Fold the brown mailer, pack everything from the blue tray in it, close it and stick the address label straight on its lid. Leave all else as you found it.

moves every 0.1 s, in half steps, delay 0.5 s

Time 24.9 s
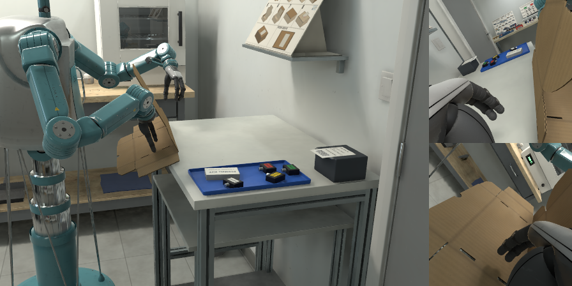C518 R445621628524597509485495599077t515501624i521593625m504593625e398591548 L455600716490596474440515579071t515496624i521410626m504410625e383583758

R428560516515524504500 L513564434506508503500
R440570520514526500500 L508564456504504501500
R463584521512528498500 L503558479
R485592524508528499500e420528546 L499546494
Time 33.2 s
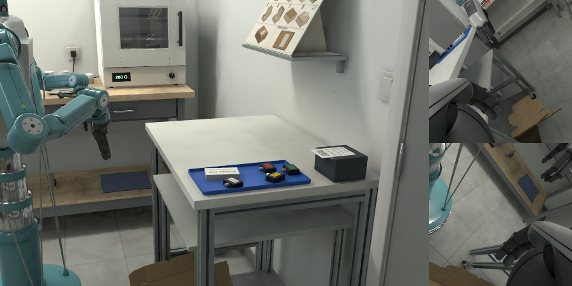C518 R406636635529593478475530592050t516516624i521580625m504582625e369593562 L370637717507600496434508575072t515497625i521410625m504410625e293591771

R519546532501480482500 Le496500499
R510524517
R503508506
hold
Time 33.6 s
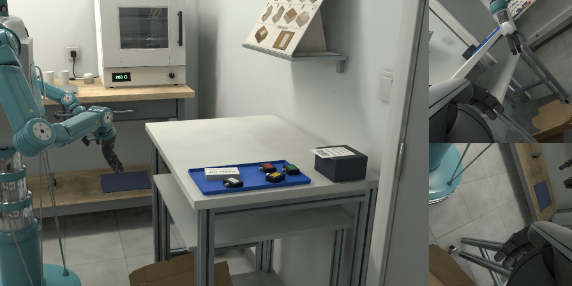C518 R415653648553584486460539583048t515516624i521579625m504579625e370599572 L369653728525595481424531557072t515497625i521410625m504410625e278586772

hold
R500502500 L500502500
R500508500e502508500 L500508500e500510498
R500518500e506514497 L500518500e500518498
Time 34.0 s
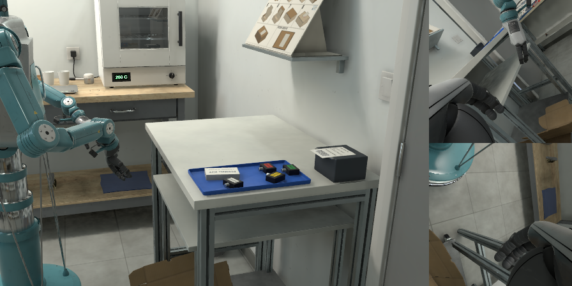C518 R419661654563578493455543578050t515515624i521579625m504579625e370602578 L369655730528594480423534553072t515497625i521410625m504410625e277586771

R502526500e508522497 L500526500e500526498
R502532500e510530497 L500532500e500532500
R500540498e509538495 L500540500e500540500
R498546498e510542497 L500546500e500544498
R500552500e508542499 L500552500e501548496
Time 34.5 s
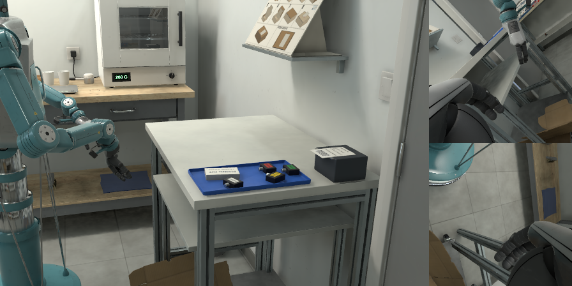C518 R418662654562578493455543578050t515515624i521579625m504579625e370602578 L368657730528594480423534553072t515497625i521410625m504410625e277586771

R500554500e508542501 L500552500e501548496
R500548500e508542499 L500546500500500502500e502542500
R500540500e508542499 L500542500e502538502
R500540500e508542499 L500542500e502538502
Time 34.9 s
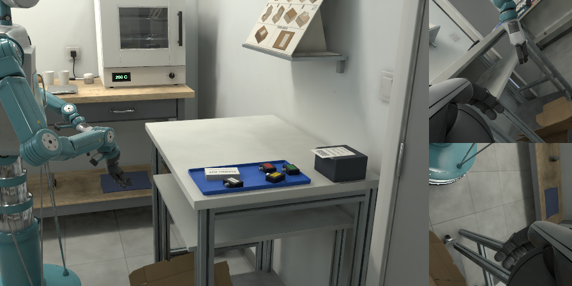C518 R418670654562578493455543578050t515515624i521579625m504579625e372608577 L369665730528594480423534553072t515497625i521410625m504410625e277593771

R500542500e508542499 L500544500e502540502
R500540500e508542499 L500540500e503538504
R500542500498500500500e508542499 L500540500e503538504
R500542500e508542499 L500542500e503538504
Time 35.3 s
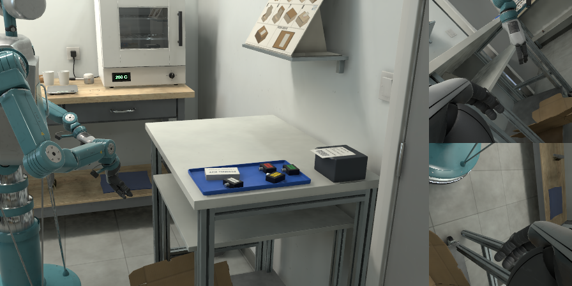C518 R418681654562578493455543578050t515515624i521579625m504579625e373618577 L368675730527594480422534553072t515497625i521410625m504410625e277603770

R500544500e506542497 L500544500e502538502
R500542500e506542497 L500542500e502538502
R498540500e505542495 L500540500e503536504
R498542500e507542495 L500542500e502538502
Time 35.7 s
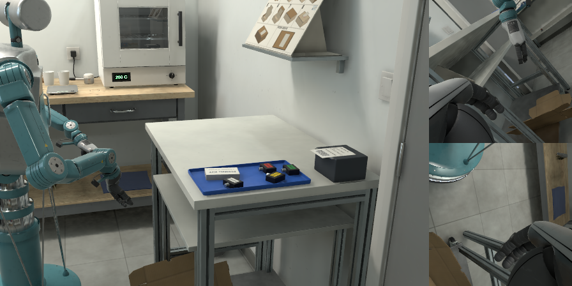C518 R418690654562578493455543578050t515515624i521579625m504579625e375627576 L368684730527594480422534553072t515497625i521410625m504410625e278612771

R500542500e508542497 L500542500e502538502
R502540500e508542497 L500540500e503536504
R500542500e508542497 L500540500e503536504
R500544500e506542497 L500544500e502538502
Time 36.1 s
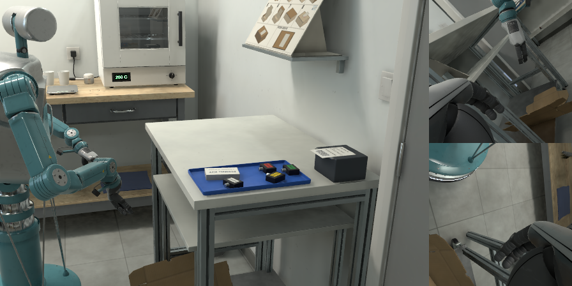C518 R418699654562578492455544578050t515515624i521579625m504579625e376636576 L368694730527594480422534553072t515497625i521410625m504410625e278620771

R500540500e506542497 L500542500e502536502
R500540500e508542497 L500540500e502536502
R500540500e508542497 L500540500e502536502
R500540500e508542497 L500540500e502536500
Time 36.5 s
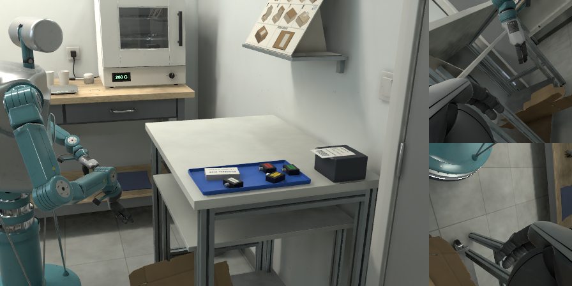C518 R418708654562578492455544578050t515515624i521579625m504579625e378645575 L368702730527594480422534553072t515497625i521410625m504410625e279628772

R500542500e508542497 L500542500e502538498
R500542500e508542497 L500542500e502538498
R500540500e508542497 L500540498e502536498
R500538500e508540497 L500538500e502536498
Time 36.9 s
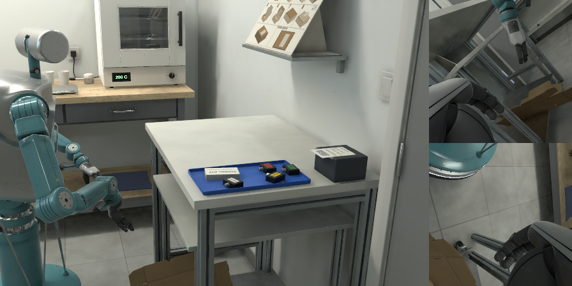C518 R418718654562578492455544578050t515515624i521579625m504579625e380656574 L368713730527594480422534553072t515497625i521410625m504410625e280638772

R500538500e508540497 L500538500e499538494
R502538500e508540497 L500538500e499538494
R502534500e509540495 L500534500e500534498
R502526500e509536495 L502526500e500528500
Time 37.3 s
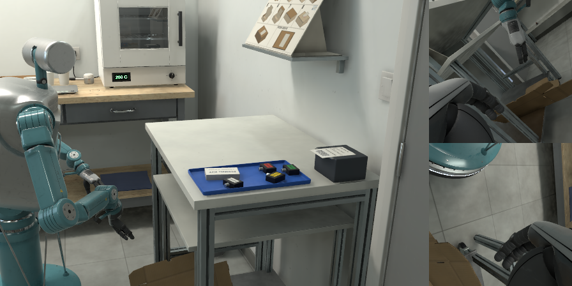C518 R418727654562578492455544578050t515515624i521579625m504579625e381665574 L368721730527594480422534553072t515497625i521410625m504410625e280646772

R500516500e507524495 L502518500500498498500e497520496
R500508502502500498500e504510497 L500510500e495512493
R500502502 Le497506492
hold
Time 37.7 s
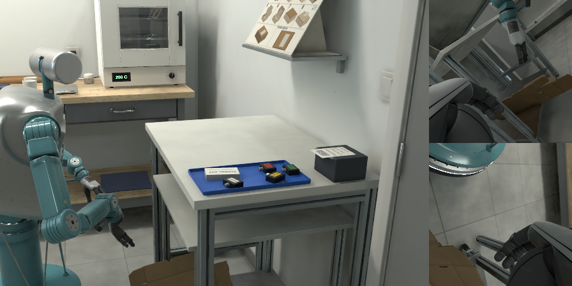C518 R418734654562578492455544578050t515515624i521579625m504579625e383672573 L368728730527594480422534554072t515497625i521410625m504410625e280652771

hold
hold
hold
R512512511t500505500i500495500m500495500 L500500500
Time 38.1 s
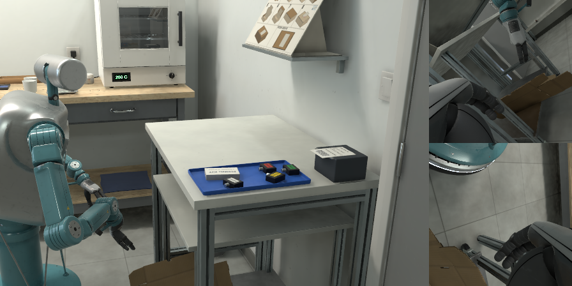C518 R419736654563577493455544578050t515515624i521579625m504579625e384677573 L369731730528594481422534553072t515497625i521410625m504410625e280656770

R526524525
R540538541498500502500t500505500i500495500m500495500
R552546551t500506499i500496499
R556550555t500501500i500499500
R558550554t500504500i500496500m500498500
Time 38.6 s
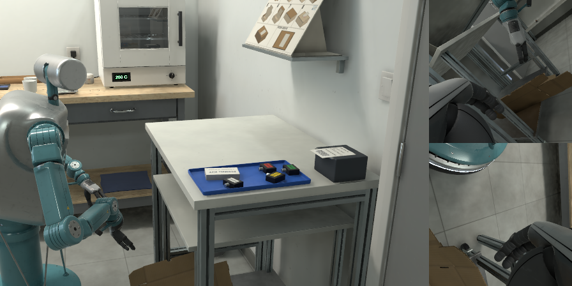C518 R419737654563577493455544578049t515515624i521579625m504579625e384677572 L369731730528594480422534553072t515497625i521410625m504410625e280656770

R558550554t500499500i500501500m500499500
R556550551500498500500t500499500i500501500m500501500
R547550530m500501500
R540548509
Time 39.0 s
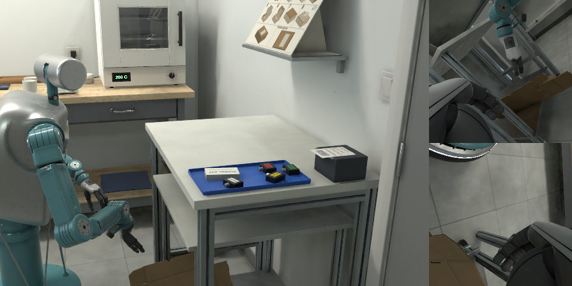C518 R430747665562578492455544578037t515521624i521573625m504574625e390681586 L369731730528594481422534553072t515497625i521410625m504410625e280656770

R536546497
R536546495
R538546495
R536544495
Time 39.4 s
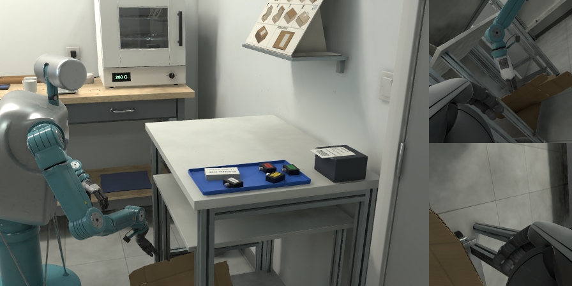C518 R441756674562578492455544577037t515521624i521573625m504573625e395683599 L369731730528594481422534553072t515497625i521410625m504410625e280656770

R528536496
R520526497
R512514498
hold
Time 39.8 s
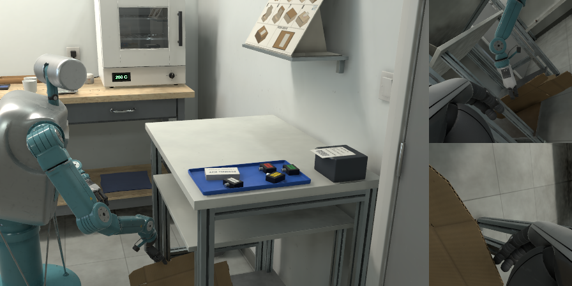C518 R449766674562578493455544578038t515520624i521573625m504574625e399682607 L369731730528594481422534553072t515497625i521410625m504410625e280656770

hold
hold
Rt500504500i500496500m500495500
hold
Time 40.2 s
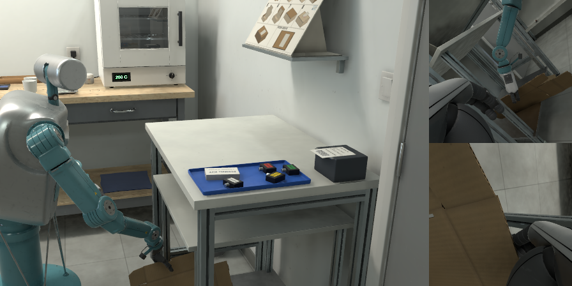C518 R455773673563578493455544578038t515520624i521573625m504574625e402680616 L369731730528594481422534553072t515497625i521410625m504410625e280656770

Rt500504500i500496500m500495500
Rt500503500i500496500m500495500
Rt500503500i500496500m500495500
Rt500503500i500496500m500495500
Rt500503500i500496500m500495500
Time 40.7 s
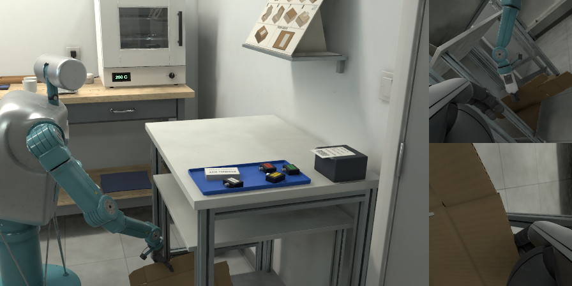C518 R455773673562578493455544578034t515522624i521572625m504571625e402680617 L369731730528594481422534553072t515497625i521410625m504410625e280656770

Rt500503500i500496500m500495500
Rt500504500i500496500m500495500
Ri500495500m500495500
Rt500504500i500495500m500495500
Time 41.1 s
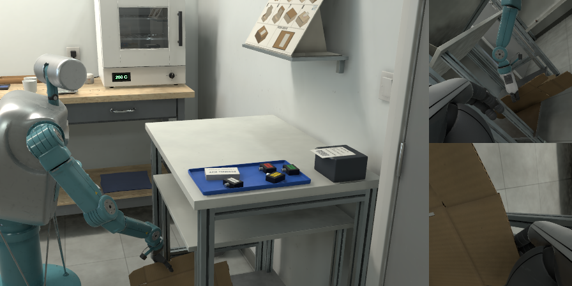C518 R455773673562578493455544578025t515526624i521567625m504565625e402680617 L369731730528594480422534553072t515497625i521410625m504410625e280656770

Rt499504500i500495500m500495500
Rt499504500i500495500m500494500
Rt500504500i500495500m500495500
Rt500504500i500495500
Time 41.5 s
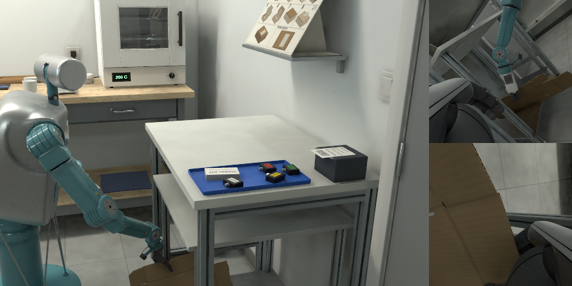C518 R455773673562578493455544578015t516530624i521561625m504559625e402680617 L369731730528594480422534553072t515497625i521410625m504410625e280656770

Rt500504500i500495500
Rt500501500i500498500
Rt501510497i499493497m500495498
Rt502521491i499487493m501491495
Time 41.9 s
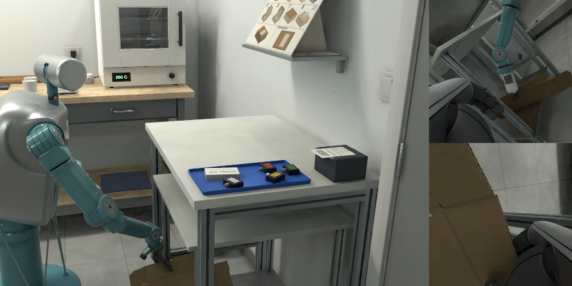C518 R455773673562578493455544578004t515534624i521555626m504552626e402680617 L369731730528594480422534553072t515497625i521410625m504410625e280656770

Rt504528487i498483491m501489494
Rt503527487
Rt503527488m500489494
Ri497484492
hold
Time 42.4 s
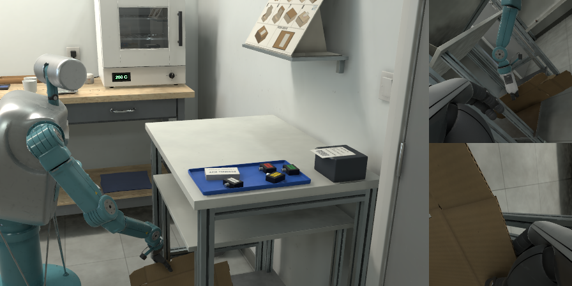C518 R455773673562578493454544578000t515536624i521551626m504551626e402680617 L369731730528594481422534553072t515497625i521410625m504410625e280656770

hold
hold
hold
hold
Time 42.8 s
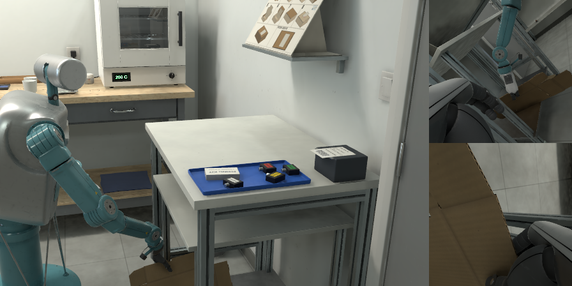C518 R455773673562578493454544578000t516538624i523550625m503550625e402680617 L369731730528594480422534553072t515497625i521410625m504410625e280656770

hold
hold
hold
hold
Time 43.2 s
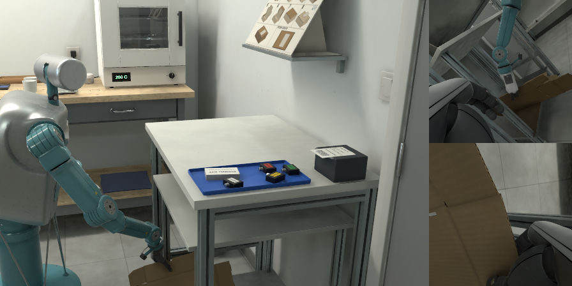C518 R455773673562578493454544577000t514538624i519551625m502550625e402680617 L369731730528594481422534553072t515497625i521410625m504410625e280656770

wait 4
R498492498t503527488i500483492m503489494
R497484496
R497474490
R497466490
R496462488
R497462490
R497462490
R499464490
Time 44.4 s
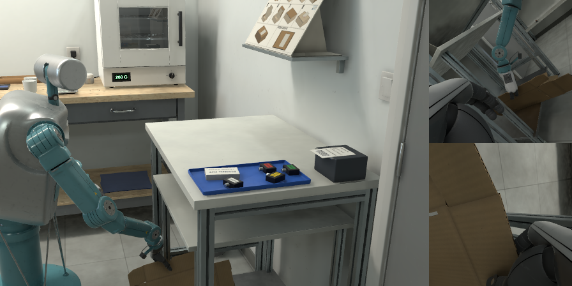C518 R454771673562578493454544577000t515538624i522551625m502549625e402680613 L369731730528594480422534553072t515497625i521410625m504410625e280656770

R499470492
R497478494
R499488496
hold
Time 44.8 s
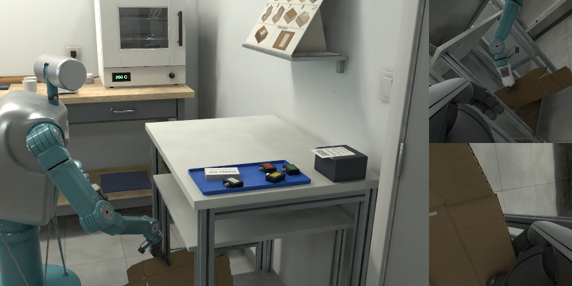C518 R453764671562578493454544578000t515538624i522550625m502549625e402680606 L369731730528594480422534553072t515497625i521410625m504410625e280656770

hold
Rt501528487m503489494
R498498500 L498500502500502500500
R494490497500500502500 L491498511502512500500
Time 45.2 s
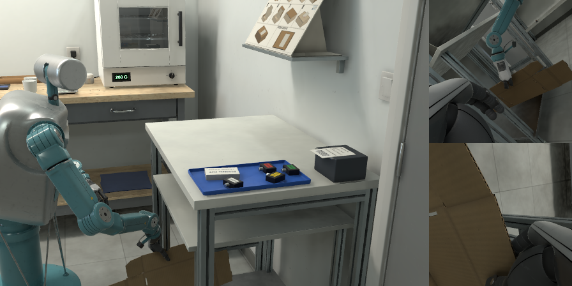C518 R453758669562578493454544578000t515538624i522550625m502549625e402679600 L369731730528594480422534553072t515497625i521410625m504410625e280656770

R489478491501500504500m500490495 L483496523502524500500
R484464486503500504500 L475492536502538502500
R477454483503500506500 L466488545500550502500
R477450481503500506500 L463486550500554500500
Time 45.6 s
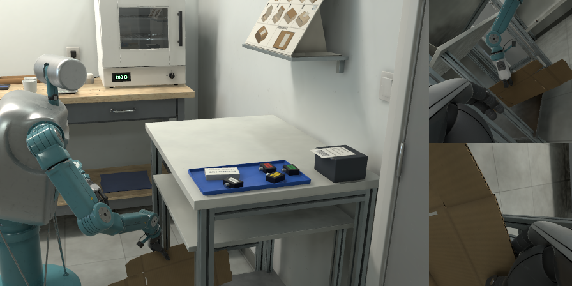C518 R453757669562578493454544578000t515538624i522550625m503549625e402679600 L369731730528594480422534553072t515497625i521410625m504410625e280656770

R477450483503500506500m501489494 L463486550500554500500
R475450481505500507500 L463488550502556502500
R475450481505500507500 L464488549502556502500
R473452480505498505500 L462488548502556502500
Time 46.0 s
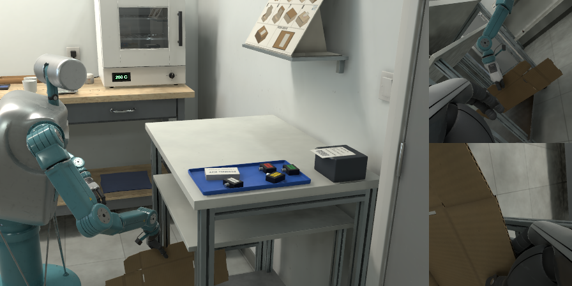C518 R451753667561579494454542578000t515538624i522550625m504549625e402678596 L365731735524594477432533566072t515497625i521410625m504410625e280654772

R471454478507500505500 L462488548502554502500
R470456476509500505500 L463488550503554504500
R470456476509500505500 L464488547503554504500
R468456476509500505500 L469490539502544502500
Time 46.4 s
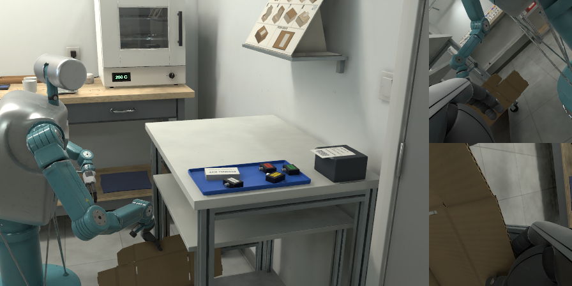C518 R445742663557582496452537579000t515538624i522550625m504549625e401675586 L357727745514594470464533587072t515497625i521410625m504410625e286650780

R468456476509500505500 L478492527502532502500
R468458474509500505500 L488496516502518502500
R468460474509500505500
R464468471509500505500
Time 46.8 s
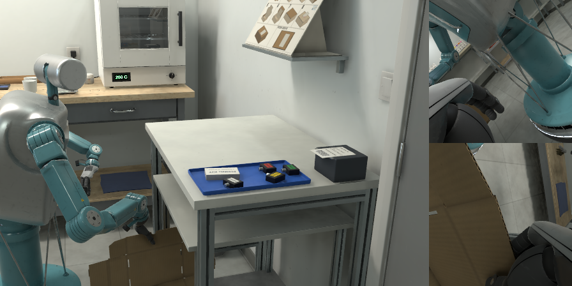C518 R439732659554584501450531581000t515538624i522550625m504549625e400671576 L349725755501595468501532595072t515497625i521410625m504410625e295648787

R457476468507500505500
R455482466505500503500
R457484468505500503500
R466486472505500503500
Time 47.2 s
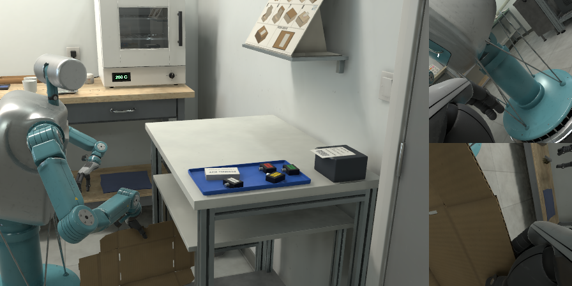C518 R432722654551586507449524583000t515538624i522550625m504549625e397666566 L344723762493595470524531592072t515497625i521410625m504410625e299647789

R475490479504500501500
R486494490
R495498497
hold
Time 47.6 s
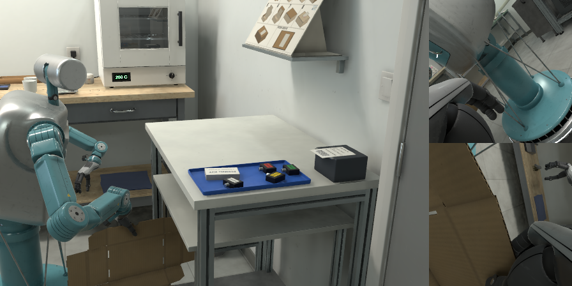C518 R423717647548587511448517584000t515538624i522550625m504549625e393658556 L343723762492595470524531592072t515497625i521410625m504410625e299647789

hold
hold
B493500500
B480500500
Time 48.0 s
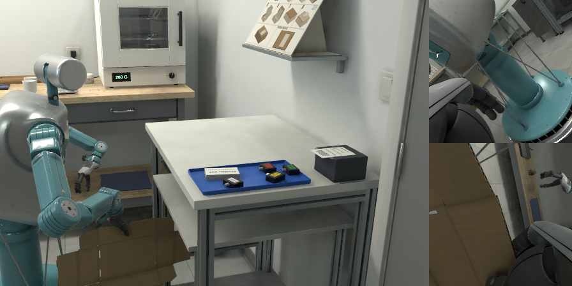C518 R417714643547587514448514584000t515538624i522550625m504549625e390652551 L343723762492595470524531592072t515497625i521410625m504410625e299647789

R498498500500500500500 B466500499
B455500499
L498500500 B447500499
R498498498 B442500499
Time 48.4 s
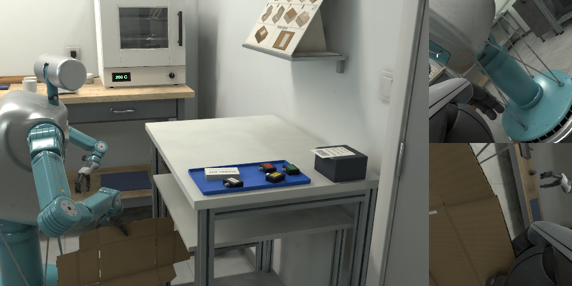C518 R417715643547587514448514584000t515538624i522550625m504549625e389652550 L343723762492595470524531592072t515497625i521410625m504410625e298647789

B441500499
B444500499
B450500499
B459500499
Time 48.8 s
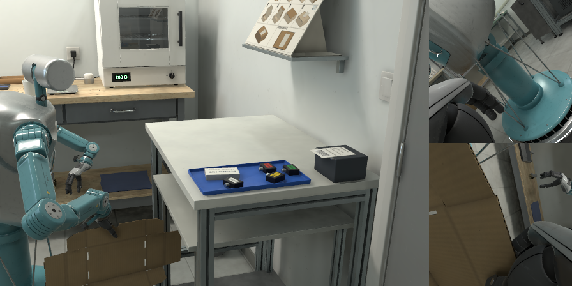C518 R404715639547587514448514584000t515538624i522550625m504549625e377652547 L331723758492595470524531592072t515497625i521410625m504410625e286647785

B470500499
B484500499
hold
hold
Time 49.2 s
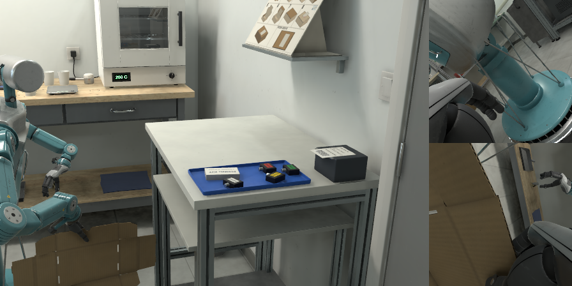C518 R376714630547587514449514585000t515538624i522550625m504549625e347652537 L304723749492595470525531592072t515497625i521410625m504410625e257647775

hold
hold
hold
hold
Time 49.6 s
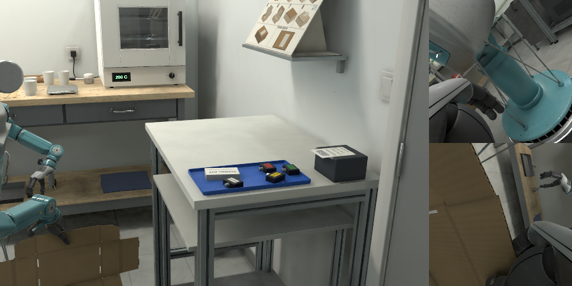C518 R365714626547587514449514585000t515538624i522550625m504549625e338652534 L293723745492595470525530592072t515497625i521410625m504410625e249647773

R500496500 L500496500
R500488500e500488500 L500488500e495496495
R500478500e498478500 L500480500e493492491
R500470500e494472501 L500472500e492486489
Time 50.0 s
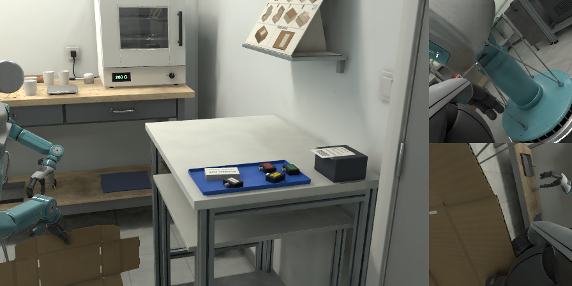C518 R366714626547587514449514585000t515538624i522550625m504549625e339652534 L294723745492595470525531592072t515497625i521410625m504410625e250647773

R500464500500500498500e492466501 L500466500e492480489
R500456500e492460501 L500458500500500498500e490474489
R500450500e494456501 L500452500e491468491
R500444500e496452499 L500444500e491462493
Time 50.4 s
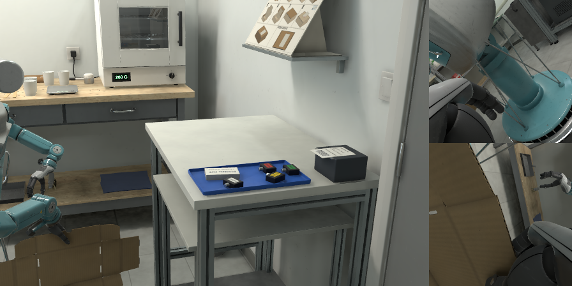C518 R366713626547587514449514585000t515538624i522550625m504549625e339651534 L294722745492595470525531592072t515497625i521410625m504410625e249646773

R500448500e494454499 L500448500e493464493
R500456500e492458501 L500456500e495468491
R500456500t502529486i497484492m501489493e492458501 L500456500e495468491
R500454500e492458501 L500454500e495468493
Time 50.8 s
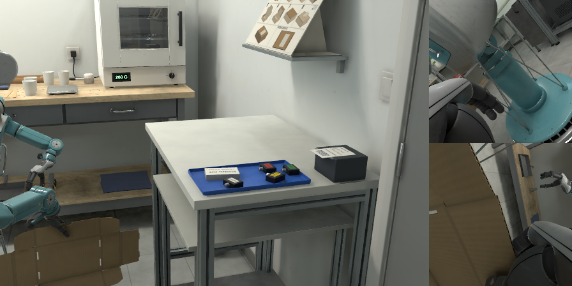C518 R366705626548587514449515585000t515538624i522550625m504549625e337644534 L294714745493595470525531592072t515497625i521410625m504410625e247642770

R500458500e492460501 L500458500e497470492
R500460500m499490494e492460501 L500460500e497470492
R500458500e492460501 L500460500e497468492
R500456500e492458501 L500458500e497466492
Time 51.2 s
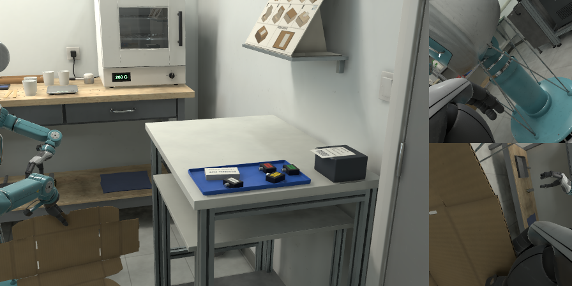C518 R366694626548587514449515585000t515538624i522550625m504549625e336634534 L294703745493595470525530592072t515497625i521410625m504410625e246634769

R500458500e492458501 L500458500e497466492
R500456500e492458501 L500456500e497466492
R500458500e492458501 L500458500e497466492
R500458500e494458501 L500458500e499464492
